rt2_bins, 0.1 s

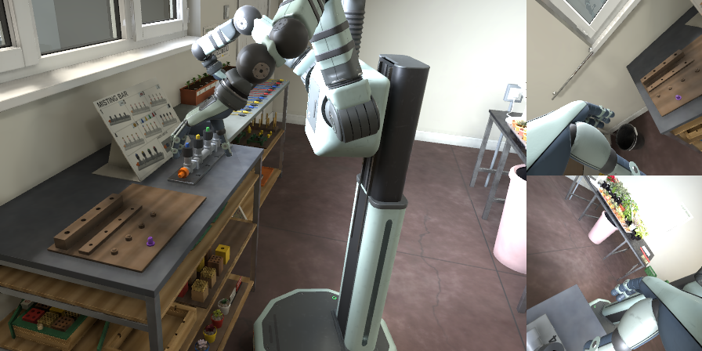R 368 -493 222, -1 0 -100, -99 13 1, 70, tips 13 -2 104, 20 80 105, 6 81 105, -8 34 55. L 407 352 344, 0 0 -100, -100 0 0, 81, tips 13 10 103, 18 -89 104, 3 -89 105, -11 -90 102. Base. Camera 349 1122 662, -7 -90 -43, -100 6 5

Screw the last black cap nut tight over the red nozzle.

1 128 128 128 128 128 128 33 128 128 128 128 128 128 128 128 128 128 128 128 128 128 128 128 128 128 0 128 128 128 128 128 128 128 128 128 128 128 128 128 128 128
